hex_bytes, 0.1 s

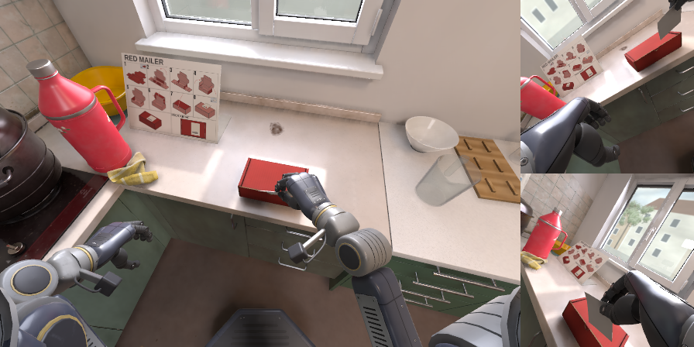R 53 472 308, -37 79 49, -28 -59 76, 0, tips 15 42 125, 20 54 125, 4 53 126, -13 49 121, -28 51 109. L -291 542 185, 9 99 7, -14 8 -99, 45, tips 15 -17 125, 21 -76 126, 4 -77 125, -13 -77 122, -27 -79 109. Base. Head 0 52. Camera 1467, 0 79 61, 100 0 0

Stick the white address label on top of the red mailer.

7B083B84479B8277EEFFF7EF7FF7F88008008008008008008008008008008008008737188297EB8038ED9437F584F80D8007E780D800800800800800800800800800800800800800800
